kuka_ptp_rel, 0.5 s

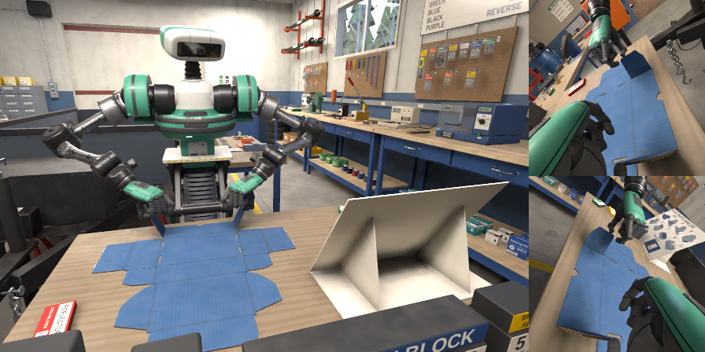R joints 24 62 -41 118 86 -48 -40, 384 -132 866, 5 15 -99, 30 94 16, 24, tips 14 19 106, 17 72 106, 6 44 71, -10 40 63, -21 40 57. L joints 31 62 -50 118 84 -45 -36, 386 113 866, 5 -15 -99, -30 94 -16, 25, tips 15 -18 106, 17 -73 107, 6 -44 71, -10 -40 63, -21 -39 57. Torso joints 294. Base. Camera 1259 -1 1252, -93 22 -29, 23 97 0

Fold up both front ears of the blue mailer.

R: PTP_REL {A1 1.74, A2 -3.69, A3 -2.04, A4 1.37, A5 -6.10, A6 -1.06, A7 5.85}
R: GRIP(8.7)
R: SET_thumb({thumb_x 0.8, thumb_y 7.3, thumb_z -0.9})
R: SET_index({index_x 1.5, index_y -6.7, index_z -0.6})
R: SET_middle({middle_x 0.0, middle_y 0.1, middle_z -2.7})
R: SET_ring({ring_x -0.9, ring_y 0.1, ring_z -1.7})
R: SET_little({little_x 0.3, little_y 0.3, little_z -1.5})
L: PTP_REL {A1 2.86, A2 -3.44, A3 -3.53, A4 1.00, A5 -6.07, A6 -0.22, A7 6.54}
L: GRIP(9.9)
L: SET_thumb({thumb_x 1.0, thumb_y -6.1, thumb_z -0.9})
L: SET_index({index_x 1.0, index_y 6.3, index_z -0.5})
L: SET_middle({middle_x 0.0, middle_y 0.0, middle_z -1.6})
L: SET_ring({ring_x 0.1, ring_y -1.0, ring_z -3.0})
L: SET_little({little_x -0.4, little_y 0.1, little_z -0.9})
SET_torso({t1 -0.9})
